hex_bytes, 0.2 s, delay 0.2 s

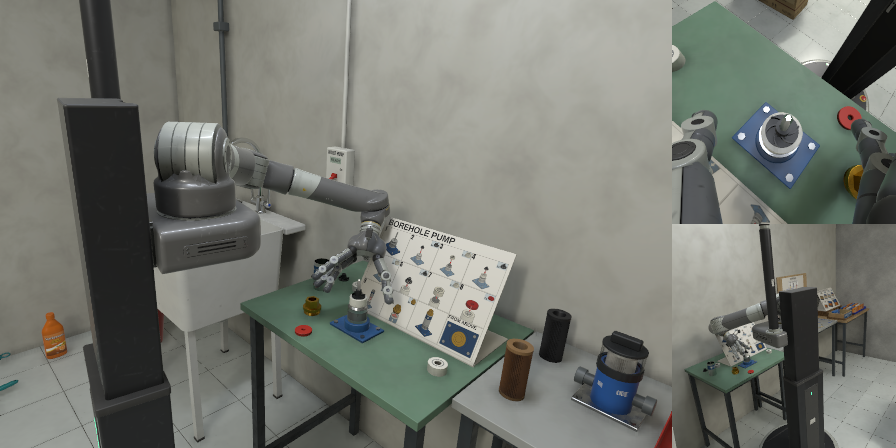R 82 542 1112, -17 71 -68, -98 -7 17, 149, tips 0 -86 179, 30 121 160, 0 86 180, -30 121 160. Base. Camera 659, 1 30 95, 100 -4 0

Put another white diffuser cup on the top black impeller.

8008008008008008000028007EF801800800800800800800800800800800800800
